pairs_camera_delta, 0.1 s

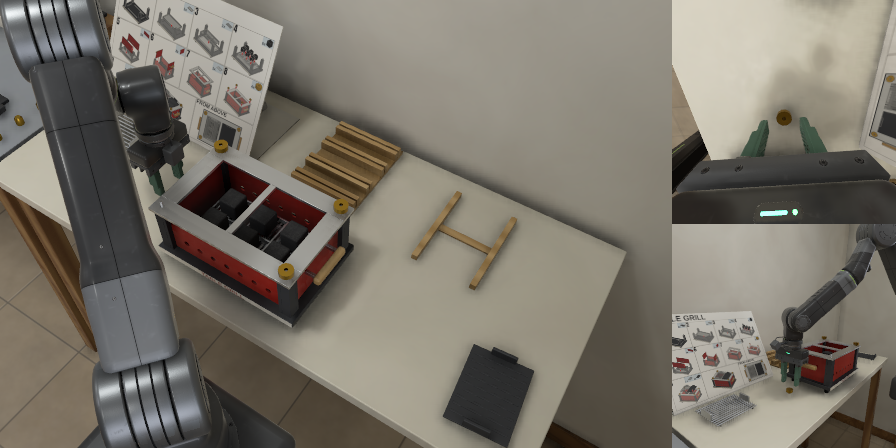R -327 -84 1260, -2 63 78, 53 -65 54, 44. Base. Camera 984, 2 -63 -78

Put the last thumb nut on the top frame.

position x=+0 y=+2 z=+2 rotation rx=+0.0 ry=+0.0 rz=+0.1 | base forward=+0 left=+0 turn_left=+0.0
